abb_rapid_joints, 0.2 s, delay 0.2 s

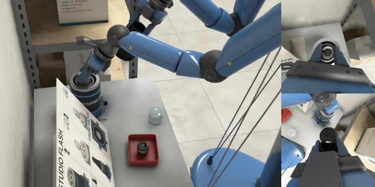R joints -16 9 124 -1 -100 -50, 535 -88 296, 53 13 -84, 79 -45 43, 52. L joints -20 29 69 -10 -63 -163, 711 25 174, 59 -5 -81, -8 -100 0, 40. Torso joints 741. Camera 446 1050 1029, 4 -74 -67, -100 -8 3
T_ROB_R: MoveAbsJ [-16.2,9.0,124.3,-1.2,-100.1,-49.9], vmax, fine, tool0;
T_ROB_R: g_MoveTo 52.2;
T_ROB_L: MoveAbsJ [-19.8,29.4,68.7,-10.0,-63.2,-163.4], vmax, fine, tool0;
T_ROB_L: g_MoveTo 40.3;
Set_torso [740.7];

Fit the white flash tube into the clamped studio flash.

T_ROB_R: MoveAbsJ [-16.3,8.9,124.5,-1.3,-100.1,-49.9], vmax, fine, tool0;
T_ROB_R: g_MoveTo 43.1;
T_ROB_L: MoveAbsJ [-19.9,29.7,68.5,-9.9,-63.6,-163.4], vmax, fine, tool0;
T_ROB_L: g_MoveTo 78.2;
